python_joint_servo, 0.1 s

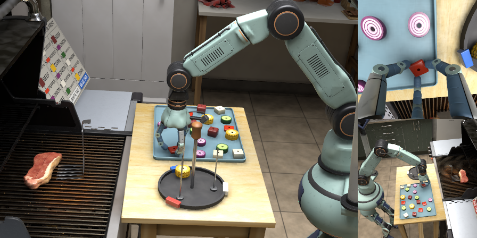R joints -19 27 96 -3 50 -52, 480 164 971, 0 0 -100, 30 96 0, 38, tips 0 -26 146, 23 13 145, -24 14 146. Torso joints 281. Base. Camera 18 1499 1832, 28 -83 -47, -94 -35 6
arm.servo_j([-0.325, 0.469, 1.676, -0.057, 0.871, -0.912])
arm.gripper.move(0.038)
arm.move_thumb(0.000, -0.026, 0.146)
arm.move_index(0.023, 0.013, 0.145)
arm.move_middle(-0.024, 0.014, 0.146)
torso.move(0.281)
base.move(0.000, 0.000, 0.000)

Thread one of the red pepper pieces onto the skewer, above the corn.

arm.servo_j([-0.332, 0.423, 1.650, -0.055, 0.944, -0.932])
arm.gripper.move(0.023)
arm.move_thumb(0.000, -0.019, 0.144)
arm.move_index(0.015, 0.009, 0.142)
arm.move_middle(-0.015, 0.009, 0.142)
